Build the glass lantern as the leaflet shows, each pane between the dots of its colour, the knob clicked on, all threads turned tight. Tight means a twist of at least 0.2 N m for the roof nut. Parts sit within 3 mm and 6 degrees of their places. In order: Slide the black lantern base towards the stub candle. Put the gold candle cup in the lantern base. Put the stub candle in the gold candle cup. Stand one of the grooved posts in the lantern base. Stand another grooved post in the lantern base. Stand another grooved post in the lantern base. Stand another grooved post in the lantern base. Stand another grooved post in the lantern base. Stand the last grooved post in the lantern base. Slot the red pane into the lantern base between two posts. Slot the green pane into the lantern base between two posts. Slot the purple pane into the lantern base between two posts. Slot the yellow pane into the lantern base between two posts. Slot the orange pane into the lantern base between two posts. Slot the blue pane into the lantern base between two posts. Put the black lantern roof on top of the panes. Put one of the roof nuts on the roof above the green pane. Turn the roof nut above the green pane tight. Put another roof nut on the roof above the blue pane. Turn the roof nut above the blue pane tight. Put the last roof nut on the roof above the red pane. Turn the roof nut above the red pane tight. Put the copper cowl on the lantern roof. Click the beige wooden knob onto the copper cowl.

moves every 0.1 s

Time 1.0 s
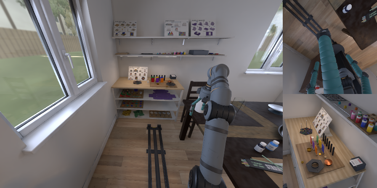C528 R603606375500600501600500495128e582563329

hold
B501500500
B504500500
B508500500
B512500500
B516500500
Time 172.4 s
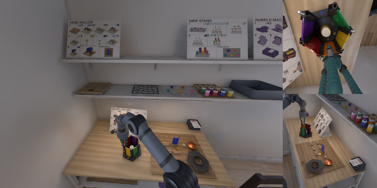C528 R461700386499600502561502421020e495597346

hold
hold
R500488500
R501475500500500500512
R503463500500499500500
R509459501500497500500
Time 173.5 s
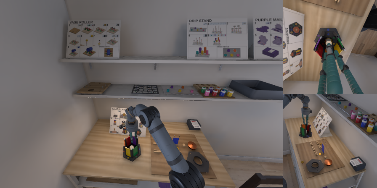C528 R484683389499600502579502438032e513581344

R552501505500483500500
R553502506500483499500
R553503506499483499500
R553504506499483500500
R553504507500483500500
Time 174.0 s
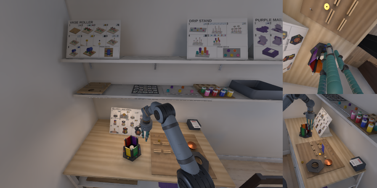C528 R513684392499600501594501467032e532578346

R554504507500483500500
R553504506500483499500
R553504506500483499500
R553504506500483500500
R553504507500483500500
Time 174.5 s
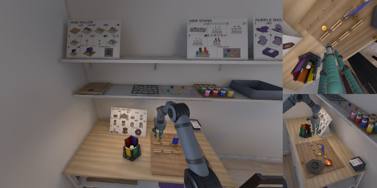C528 R542686395499600502600501499032e550578348

R553505507500483500500
R552505506500483500500
R551504506500483500500
R548504506500484499500
R544503505500486499500
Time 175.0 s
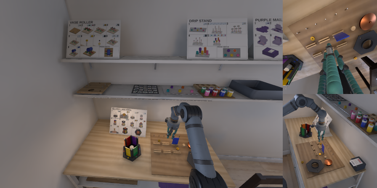C528 R570689399499600501595501530032e567583350

R536503504500488500500
R528502504501491500500
R518502502501494499500
R511501501500496499500
hold
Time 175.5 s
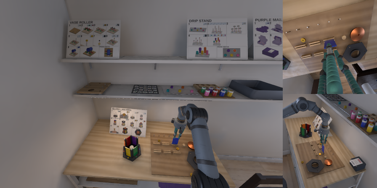C528 R583690400499600501590500544032e576586350

R501500501
hold
hold
R500500500
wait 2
R500508500
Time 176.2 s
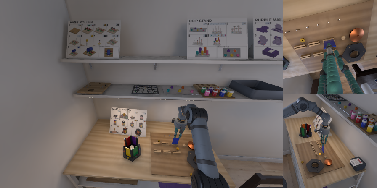C528 R584690401500600501589500545032e576587350

R500517499e504512502
R500523499e504515503
R501524499
R500519500
R500512500
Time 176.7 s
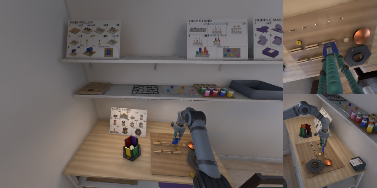C528 R584701400500600501589500545032e577594353

R500505500
hold
hold
R500500500500500500468
hold
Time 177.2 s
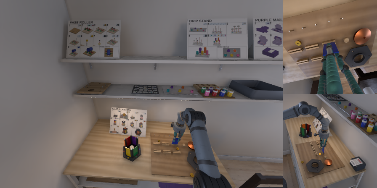C528 R584702400499600501589500545031e577594353

hold
hold
hold
hold
hold
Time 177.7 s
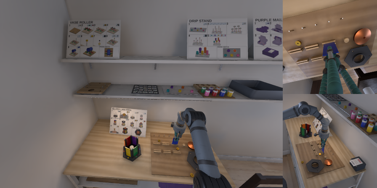C528 R584702400499600501589500545009e577594353

hold
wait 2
R500488500
R498477500500501500500
R484472498500506500500
R468474496500513500500
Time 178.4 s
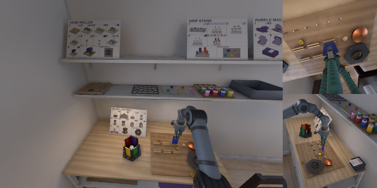C528 R581694400499600502591500541009e575589351

R456478495499518500500
R451482495499520500500
R451483495499520500500
R452483494499520500500
R451483494500521501500
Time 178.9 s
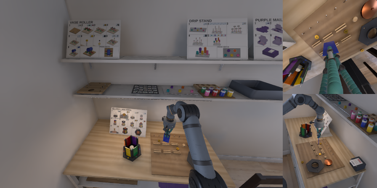C528 R559684397500600501600500510009e559578347

R451483495500521500500
R451483495499520500500
R450483495499520500500
R451483495500521500500
R451483494500521500500
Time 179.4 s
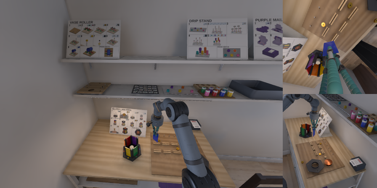C528 R529674394500600501594501467009e543573344

R451483494500521500500
R452483495500520500500
R452484495500520501500
R453485495500520501500
R458488495500518500500
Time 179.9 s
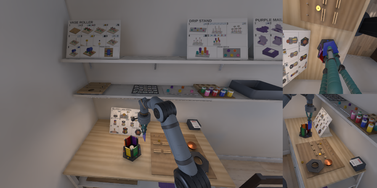C528 R503665391499600501575501434009e526571341

R465494496500515500500
R476504497500511500500
R489512499500508500500
R496512500
R499509500
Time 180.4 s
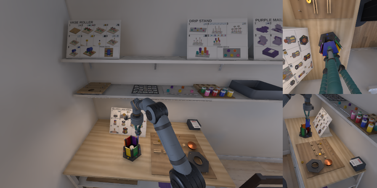C528 R491667390500600501561501421009e518573341

hold
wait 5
R500500500
hold
hold
R500501500500501500500
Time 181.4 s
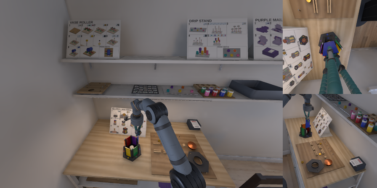C528 R491668390499600501561501421009e518574342

R500503500
R500504500
R500504500
R500504500
R500505500
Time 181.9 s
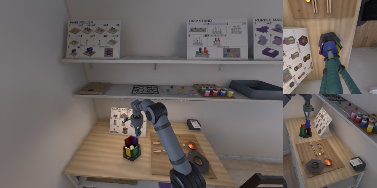C528 R491670390499600501560501420009e518575342

R500504500
R500504500
hold
R500501499501500500500
hold
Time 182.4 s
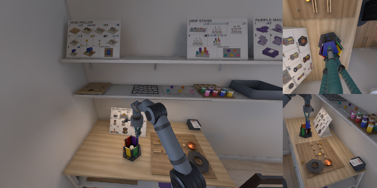C528 R491672390499600501560501420009e518575342

hold
hold
R500511501
R500523501
R500533500e499518509
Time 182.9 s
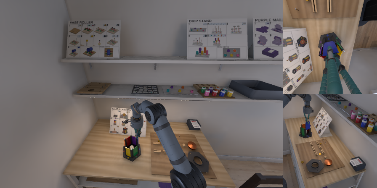C528 R491677390500600501560501420009e517577344

R500538500e498521510
R501539501
R500536500
R500527500
R500517500
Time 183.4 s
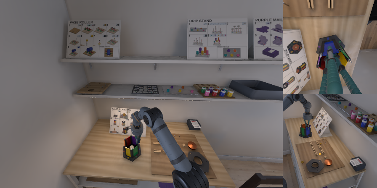C528 R491695390500600501560501420009e516588349

R500510500
R500507500
R500504500
hold
hold
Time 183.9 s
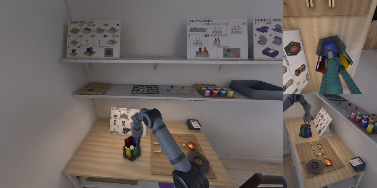C528 R491700390499600502560502420009e515590350

R500501500500500500511
hold
hold
R500500500
hold
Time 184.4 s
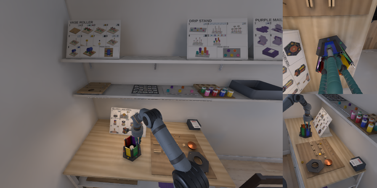C528 R491700390499600502560502420020e515590350

hold
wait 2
R500488500
R500475500500500500540
R502462499500500500540
R508459498499501500540
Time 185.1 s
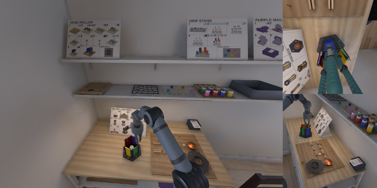C528 R492690390499600502560502420029e517584347

R526473495499503500540
R544492491499504500540
R553503490500505500540
R553507489500506500536
R551508489499506500500
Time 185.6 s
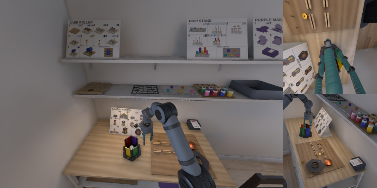C528 R513685385499600502554503416072e532574343

R551509489499506500500
R552510489499505500500
R552510489499505500500
R551510489500505499500
R550510489500506499500
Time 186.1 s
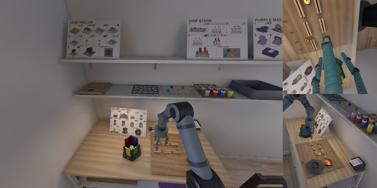C528 R541690379499600502545502411090e550572342

R551510489499506500500
R552510489499506500500
R552510489500505500500
R551510489500505500500
R551510489500506500500
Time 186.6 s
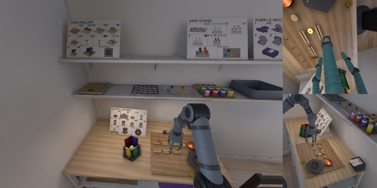C528 R569696374499600501536502407090e569574341

R551510490500506500500
R551509489500506499500e536509492
R551509489500505499500
R551510489500505500500
R550510490500506500500
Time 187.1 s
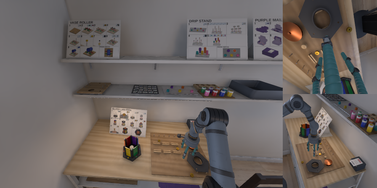C528 R598701368499600501526501403090e590579337

R547509491500505500500
R542508491500504499500
R535507492500504499500
R526505495501503499500
R518503497501502499500
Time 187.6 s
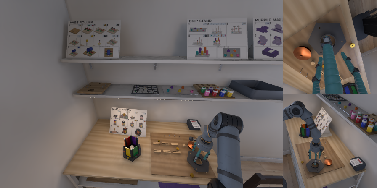C528 R619705363499600501518501402090e604584333

R510502498
R505501498500501500500
hold
hold
hold
hold
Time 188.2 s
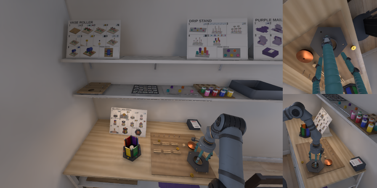C528 R622706363499600502517502401090e606584332

R500510500
R501519500499500499500
R502521500
R501517501
R500514500
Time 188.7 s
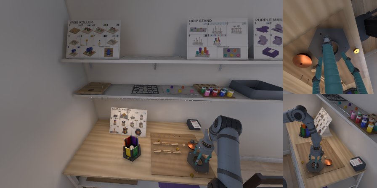C528 R622713363500600500516500401090e607591335

R500511500
R500506500
R500502500
hold
R500500499500500500470
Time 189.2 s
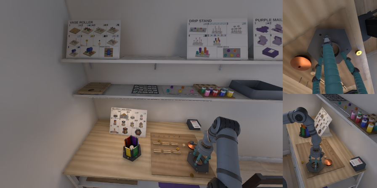C528 R622717363500600501517501401090e608593337

hold
R500500500
hold
hold
hold
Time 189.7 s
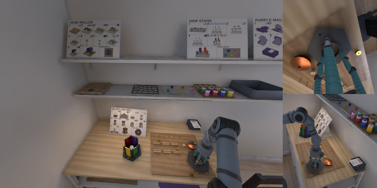C528 R622717363500600501517501401075e608593337

hold
hold
R500488500
R498475501
R487468503500498500500
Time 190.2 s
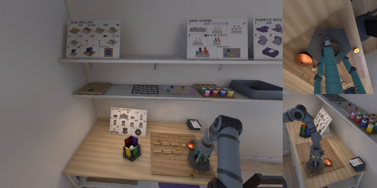C528 R621710363500600501517501401074e607589335

R473469505500496500500
R459476508500494500500
R451484509499493500500
R448488510499492500500
R447489511499492500500
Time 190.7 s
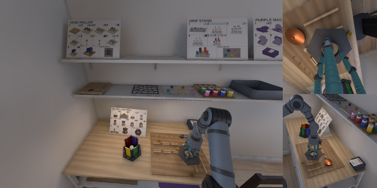C528 R597700367501600501529501404074e590577336

R447488510500492501500e465491505
R447488510500492501500e466492502
R447488510500492501500
R447488510500492500500
R447488510500492500500
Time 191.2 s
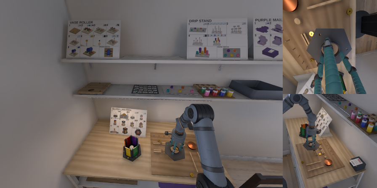C528 R571694373500600501542501409074e570572339

R447488510500492500500
R447488511500492501500
R448488510500492501500
R448488511500492500500
R447488510500492500500
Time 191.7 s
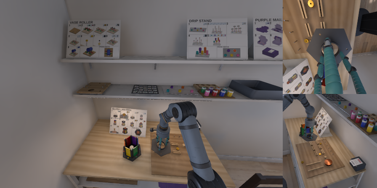C528 R539687379500600501556500417074e551570340

R447488510500492500500
R447489510501492501500
R447489510501492501500
R447490511500492500500
R447492511500493500500
